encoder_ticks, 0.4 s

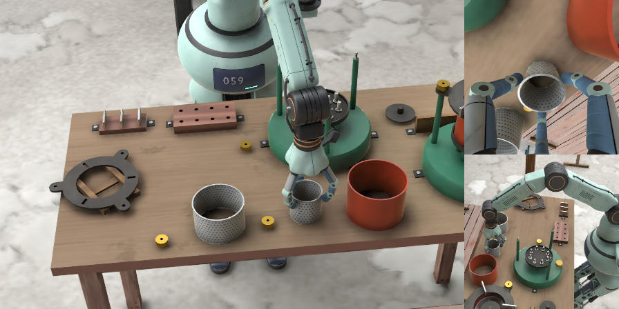R joints -10 48 73 -2 51 2, 588 110 65, 0 0 -100, 99 16 0, 72, tips 0 -43 147, 38 22 147, -38 22 147. Torso joints 278. Base. Camera 1838 -93 1289, -75 2 -66, 8 100 -5
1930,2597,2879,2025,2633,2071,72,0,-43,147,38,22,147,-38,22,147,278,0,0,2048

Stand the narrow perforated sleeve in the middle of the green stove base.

1930,2589,2880,2025,2640,2071,54,0,-31,144,23,13,143,-24,13,143,278,0,0,2048
